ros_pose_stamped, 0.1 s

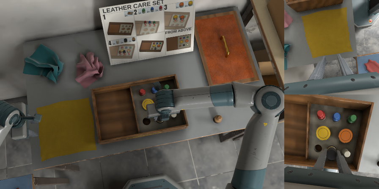R 515 -87 65, 0 0 -100, 0 -100 0, 35. L 539 446 129, 0 0 -100, -100 0 0, 45. Base. Camera 265 48 1264, 29 -6 -95, -17 -99 1
right_pose: {position: {x: 0.5153, y: -0.0874, z: 0.0653}, orientation: {x: 1.000, y: -0.001, z: 0.001, w: 0.001}}
right_gripper: {position: 0.0354}
left_pose: {position: {x: 0.5394, y: 0.4456, z: 0.1285}, orientation: {x: 0.706, y: -0.708, z: 0.001, w: 0.001}}
left_gripper: {position: 0.0446}
base: {forward: 0.0000, left: 0.0000, turn_left: 0.000}

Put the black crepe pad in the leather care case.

right_pose: {position: {x: 0.5148, y: -0.0882, z: 0.0636}, orientation: {x: 1.000, y: 0.000, z: 0.001, w: 0.000}}
right_gripper: {position: 0.0297}
left_pose: {position: {x: 0.5393, y: 0.4456, z: 0.1285}, orientation: {x: 0.706, y: -0.708, z: 0.001, w: 0.000}}
